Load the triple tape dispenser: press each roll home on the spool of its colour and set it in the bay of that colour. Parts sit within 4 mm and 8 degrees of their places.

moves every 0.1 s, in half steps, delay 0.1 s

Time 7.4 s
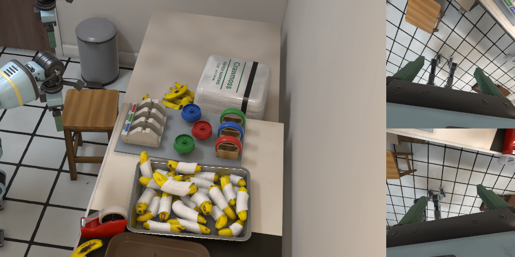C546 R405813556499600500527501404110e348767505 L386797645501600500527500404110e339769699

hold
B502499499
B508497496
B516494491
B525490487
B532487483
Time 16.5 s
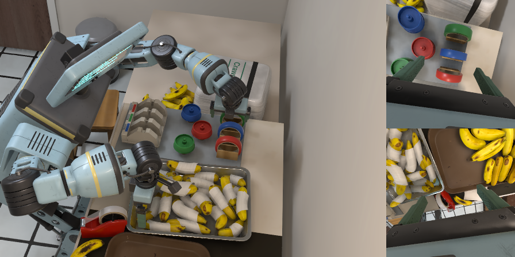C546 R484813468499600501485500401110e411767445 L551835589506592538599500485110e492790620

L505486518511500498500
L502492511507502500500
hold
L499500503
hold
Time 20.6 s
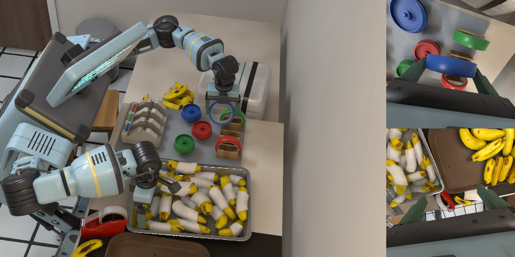C546 R484813468499600501485501401110e411767445 L544844602503600492600496491096e491796663

L441508541444496506500
L443512540444496506500
L443516538444496506500
L447520535444494506500
L453522534446494505500
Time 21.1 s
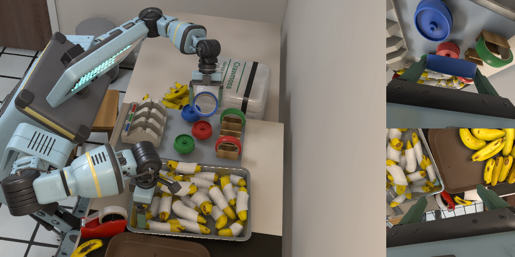C546 R484813468499600501485501401110e411767445 L529846613501583444600496497096e472811695

L461524528446496505500e422534556
L469524523450496504500
L481526518461496502500
L488524511475498502500
L495516503488498501500
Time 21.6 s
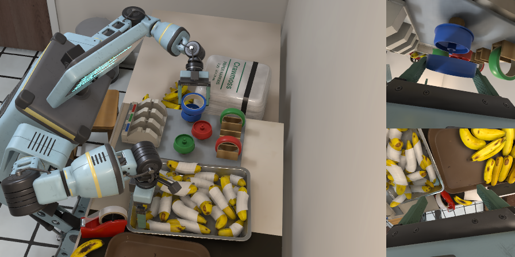C546 R484813468499600501485501401110e411767445 L519852620502550413600499502096e453820708

hold
L500500500500500500500
hold
hold
L499508498
L495514496
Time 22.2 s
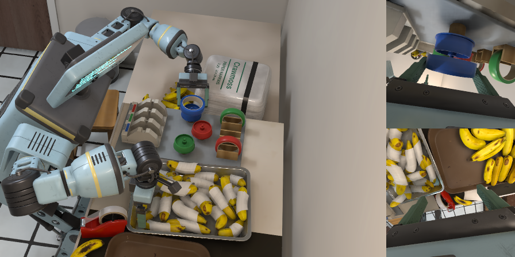C546 R484813468499600501485500401110e411767445 L518854620503545411600500503096e452821709

L495518496
L499520498
L500526500
L501528502
L500532500503500501500
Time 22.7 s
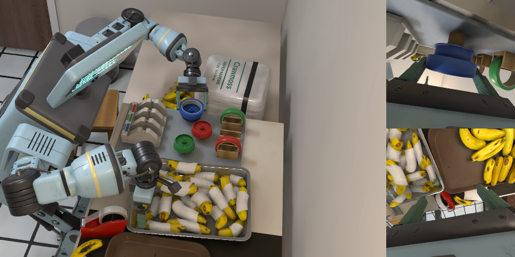C546 R484813468499600501485500401110e411767445 L518859620502545411600500503096e452823709

L500534500504500499500
L500536500507500500500
L500548500508500502500
L498550501509500503500
L500546500509500503500
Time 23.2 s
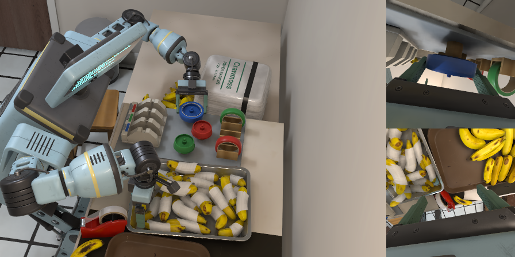C546 R484813468500600501485501401110e411767445 L518863620503546411600498503096e453824708

L500528500507500503500
L500508500502500503500
L500490500501500502500
L500472500500500500500
L499470498
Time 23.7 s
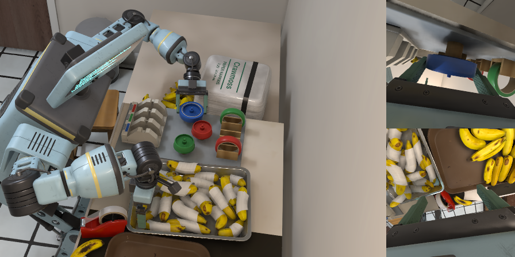C546 R485813468499600501485501401110e411767445 L518863620502546411600500503096e453824709

hold
hold
hold
hold
L497484499506500501500
L492466496514502500500
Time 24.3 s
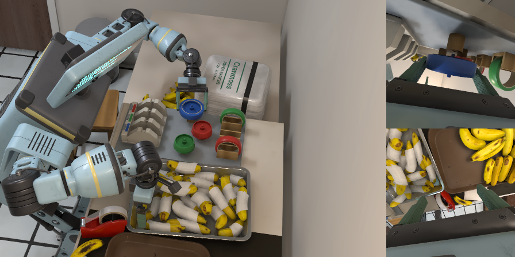C546 R484813468499600501485500401110e411767445 L518859620503546411600499503096e452823709

L480454487529504497500
L468452478544506497500e517460493
L457454471554506498500
L449458467555504497500
L442462464555504497500
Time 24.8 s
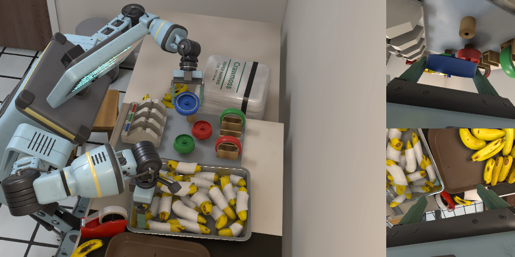C546 R484813468499600501485500401110e411767445 L511848615500571429600498498096e456815707

L439466462555504497500
L434470458555506497500
L432474459555504497500
L432480459555504497500
L435486459555504497500
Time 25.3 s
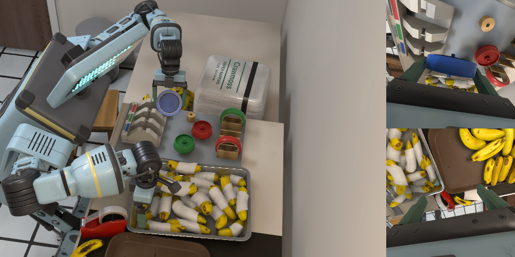C546 R484813468499600500485500401110e411767445 L494839605502596474600496493096e473800692

L439492462555504497500e556422371
L444496465554504498500e542428364
L451502470554506498500
L460510476552506499500
L475516483539504498500
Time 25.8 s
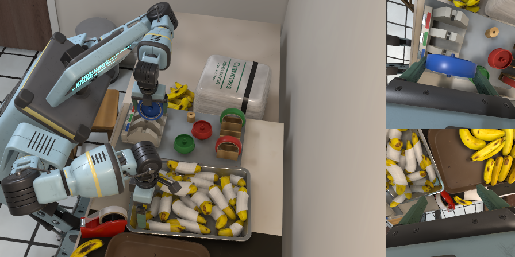C546 R484813468499600501485500401110e411767445 L478838595505597525599498488096e487782657

L484520491526502500500
hold
L497504499503500501500
hold
L499500498
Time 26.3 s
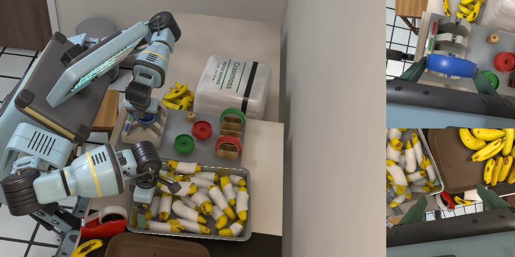C546 R484813468499600501485500401110e411767445 L474841593506589545599501486096e489780641

L499502498
L501516497498502501500
L501530497497502499500
L501544497497502499500
L499550498e510522493
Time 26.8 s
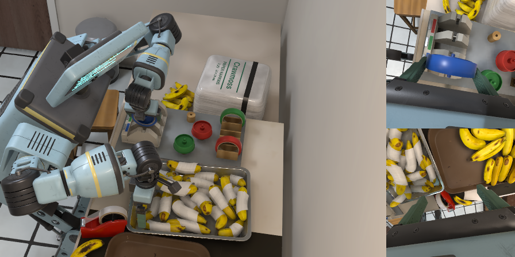C546 R484813468499600501485500401110e411767445 L474844592506590544599501485096e490782641

L500546500e508520490
L500538500e507518493
L500530500
L500528500
L500524500
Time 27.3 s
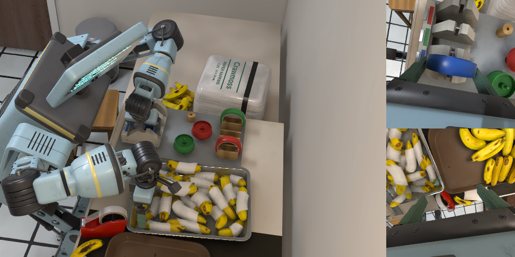C546 R484813468499600501485501401110e411767445 L474856592506590544599501484096e493787639

L500530500
hold
L500530500
hold
hold
L500512500
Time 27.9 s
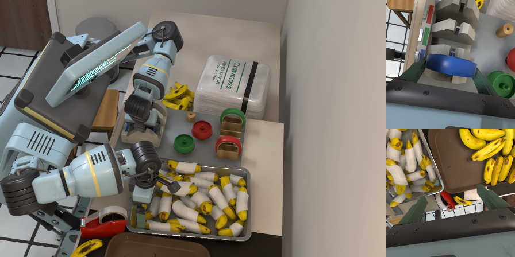C546 R484813468500600501485500401110e411767445 L474856592508589544599499484096e493788638

L500490500
L500464500
L500440500
L498438501e484462508
L500450500
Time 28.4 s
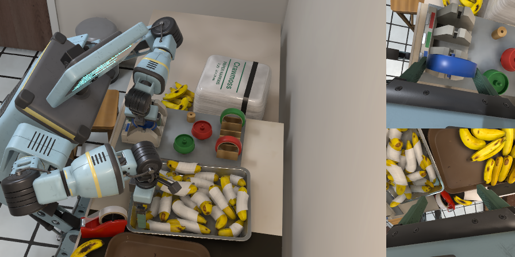C546 R484813468499600501485501401110e411767445 L474848592506590543599501484096e491785640

L500474500
hold
hold
hold
L500514500
L501528502503498501500
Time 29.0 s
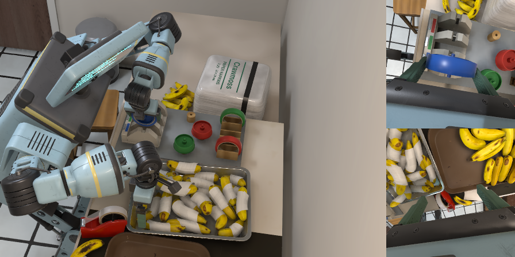C546 R484813468499600501485500401110e411767445 L474843592506590544599501484096e490781641

L501540502
L502546499
L500542500
L500534500
L500528500
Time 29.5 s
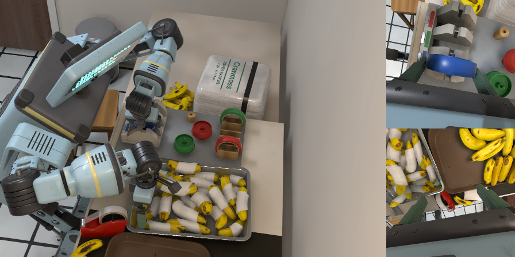C546 R484813468499600501485501401110e411767445 L474853592506589545599501485096e492786639

L500526500
L500524500e502508492
L500518500
L500510500
hold
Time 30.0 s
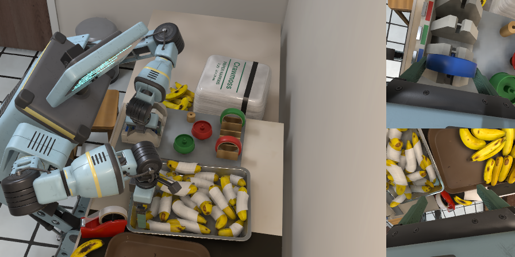C546 R484813468499600501485501401110e411767445 L474860592506589545599501485096e493790638

hold
L500502500500500500510
hold
hold
hold
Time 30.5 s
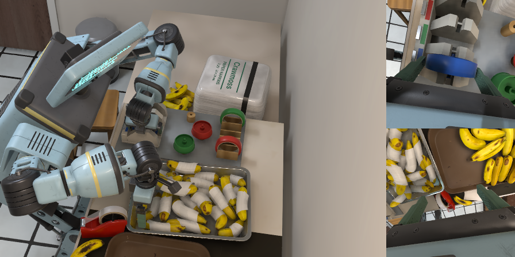C546 R484813468499600501485501401110e411767445 L474860592506589545599501485106e493790638

L500496500
L500482500
L502462499
L508434497501500497500
L521416496501500494500
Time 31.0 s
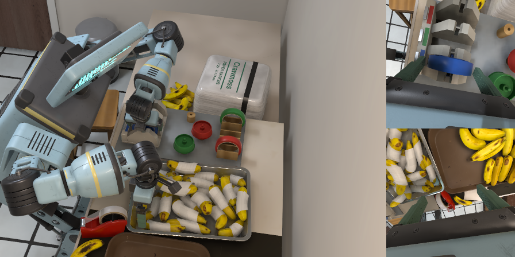C546 R484813468499600501485500401110e411767445 L475854592506589545599501485106e493788638

L557428489503500491500e484462506
L593456481506500487500e491478489
L613478478504498485500e499498481
L616490476504498485500e497492473
L617498478504500488500e494486466
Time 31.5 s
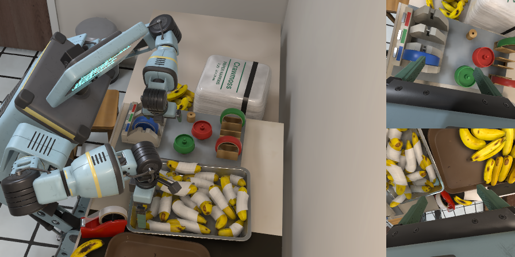C546 R484813468499600501485500401110e411767445 L495840588514587548599491486106e490781638

L620500475504502488500e500500457
L618506475503500486500e506516455
L618510475503500486500e507524450
L619514476503500486500e507528445
L616518476504500485500
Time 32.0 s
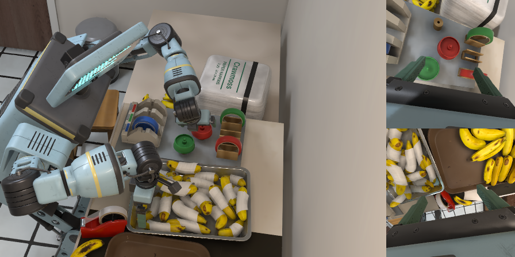C546 R484813468499600501485500401110e411767445 L527841582523583551597481487106e490782627

L613522475504502485500
L602526476504502485500
L574526482503500486500
L546526489502500489500
L521516496
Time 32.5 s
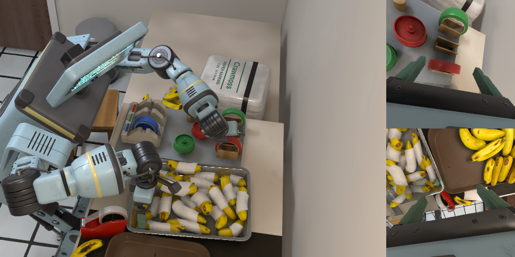C546 R485813468499600501485500401110e411767445 L552846577532578554595471487106e491793610

L506506498501502497500
hold
hold
L502518499
L502538499502500499500
